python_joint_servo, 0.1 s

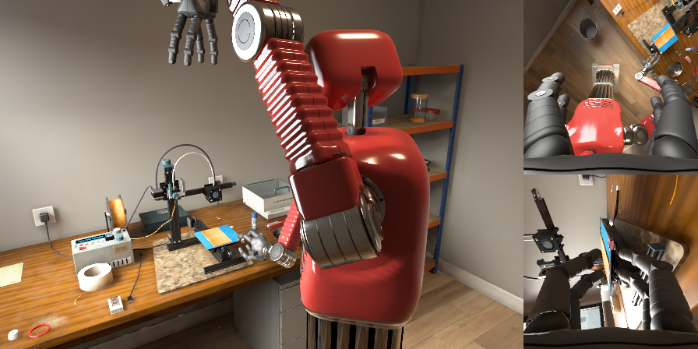R joints 47 60 -112 102 -31 -92 -41, 443 -484 101, 80 -56 -19, -16 11 -98, 23, tips 18 -20 146, 18 20 146, -18 19 146, -18 -19 146. L joints 158 -22 -148 27 0 116 -52, 398 -78 804, 13 0 -99, 0 -100 0, 126, tips 18 74 147, 18 -74 147, -18 -74 147, -18 74 147. Torso joints 543. Camera -3 752 794, 27 -92 -30, -96 -28 -3
right.servo_j([0.828, 1.046, -1.962, 1.781, -0.540, -1.598, -0.715])
right.gripper.move(0.023)
right.move_thumb(0.018, -0.020, 0.146)
right.move_index(0.018, 0.020, 0.146)
right.move_middle(-0.018, 0.019, 0.146)
right.move_ring(-0.018, -0.019, 0.146)
left.servo_j([2.765, -0.379, -2.575, 0.473, 0.002, 2.028, -0.900])
left.gripper.move(0.126)
left.move_thumb(0.018, 0.074, 0.147)
left.move_index(0.018, -0.074, 0.147)
left.move_middle(-0.018, -0.074, 0.147)
left.move_ring(-0.018, 0.074, 0.147)
torso.move(0.543)

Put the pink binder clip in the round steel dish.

right.servo_j([0.798, 0.993, -1.960, 1.670, -0.586, -1.626, -0.665])
right.move_ring(-0.018, -0.020, 0.146)
